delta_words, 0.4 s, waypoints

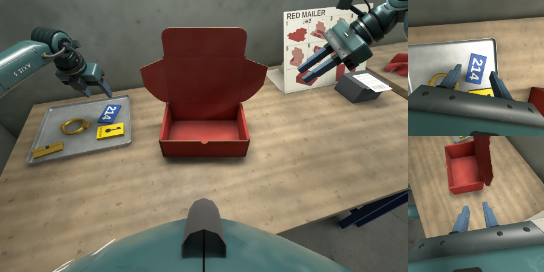R 266 262 459, -62 78 8, 0 -10 99, 30. L -359 388 545, 1 94 34, 100 0 -4, 65. Base. Head 0 48. Camera 1266, 0 74 67, 100 0 0

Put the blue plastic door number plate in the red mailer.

R down 1 tipaway 0 L right 9 down 77 near 2 cw 1 B500500500 E500500
